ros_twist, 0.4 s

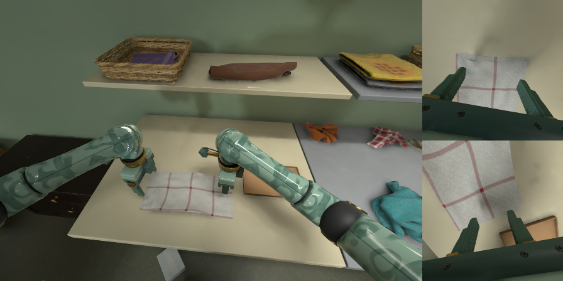R 437 -15 885, 4 1 -100, 99 -11 4, 50. L 419 265 887, 1 -1 -100, 100 -8 1, 90. Base. Head 6 46. Camera 136 8 1406, 69 7 -72, 10 -99 0

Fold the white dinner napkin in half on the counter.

right_twist: {linear: {x: -0.027, y: 0.012, z: 0.026}, angular: {x: 0.01, y: -0.02, z: -0.13}}
right_gripper: {position: 0.050}
left_twist: {linear: {x: 0.016, y: -0.017, z: 0.026}, angular: {x: 0.00, y: 0.00, z: -0.20}}
left_gripper: {position: 0.090}
cmd_vel: {linear: {x: 0.000, y: 0.000}, angular: {z: 0.000}}
head: {pan: 0.00, tilt: 0.00}
